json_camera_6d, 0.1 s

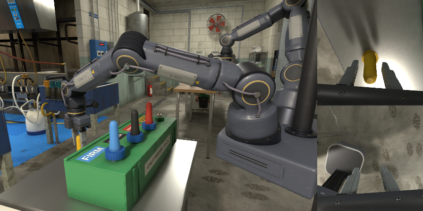R 368 -131 1087, 0 97 24, 48 -21 85, 42. L -313 152 765, 0 97 23, 77 15 -62, 46. Base. Camera 382, 0 -97 -23
{"right": {"position": [0.368, -0.131, 1.087], "rotation": [-0.879, -0.117, 0.462, 0.477, -0.205, 0.855], "gripper": 0.042}, "left": {"position": [-0.313, 0.152, 0.765], "rotation": [0.636, -0.182, 0.750, 0.771, 0.148, -0.619], "gripper": 0.046}, "base": [0.000, 0.000, 0.000]}

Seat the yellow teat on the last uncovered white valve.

{"right": {"position": [0.368, -0.131, 1.087], "rotation": [-0.879, -0.117, 0.462, 0.477, -0.205, 0.855], "gripper": 0.042}, "left": {"position": [-0.313, 0.152, 0.765], "rotation": [0.637, -0.182, 0.749, 0.771, 0.148, -0.619], "gripper": 0.019}, "base": [0.000, 0.000, 0.000]}
